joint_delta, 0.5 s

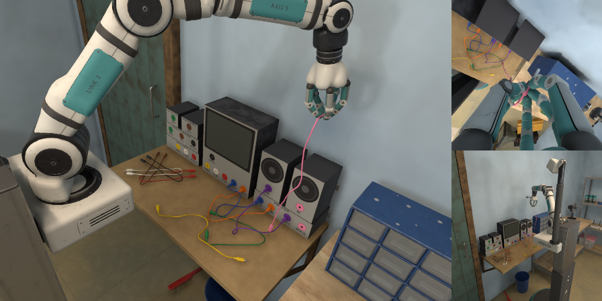R joints 31 29 68 0 70 78, 637 -339 516, 19 -11 -97, -32 -95 4, 8, tips 0 -11 146, 18 -6 145, 6 8 146, -8 12 145, -14 -6 145. Torso joints 894. Base. Camera -96 -623 853, 63 55 -55, 69 -72 7

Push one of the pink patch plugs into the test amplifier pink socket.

R498505498499496502492t500514491i484505490m488484486r511484488l517507489 B500500500
